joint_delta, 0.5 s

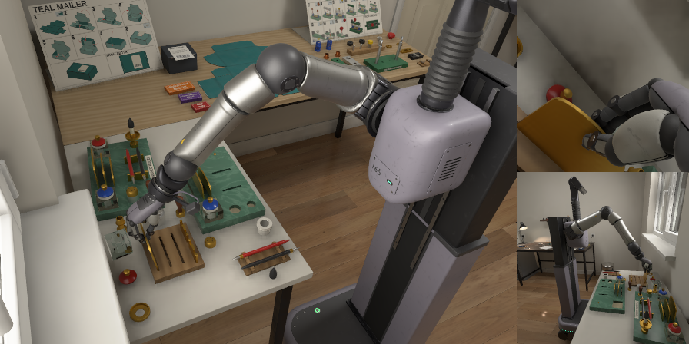R joints 122 -6 -13 89 -72 12 78, 605 -184 87, 0 -1 -100, 100 0 0, 0, tips 12 36 104, 19 46 105, 6 46 105, -8 34 53. Torso joints 749. Base. Camera 686 493 854, -35 -67 -65, -90 42 6

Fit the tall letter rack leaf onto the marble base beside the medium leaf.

R580454446525199563827500t507539471i495478487m497478485r500500496 B500500500
